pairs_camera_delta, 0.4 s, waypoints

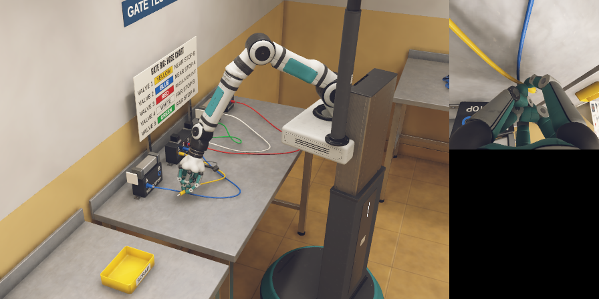R -161 165 2118, -29 93 21, -64 -2 -77, 25, tips 0 25 105, 11 -1 144, -16 -19 77, 4 -11 123, -8 1 144. Base. Camera 2131, 0 -86 -52

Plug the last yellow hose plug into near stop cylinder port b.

position x=-6 y=-13 z=+5 rotation rx=-4.1 ry=+6.7 rz=+9.3 grip=+6 thumb thumb_x=+0 thumb_y=+3 thumb_z=-5 index index_x=-19 index_y=+1 index_z=-12 middle middle_x=+4 middle_y=+2 middle_z=+16 ring ring_x=+9 ring_y=-7 ring_z=-15 little little_x=+17 little_y=+1 little_z=-12 | base forward=+0 left=+0 turn_left=+0.0
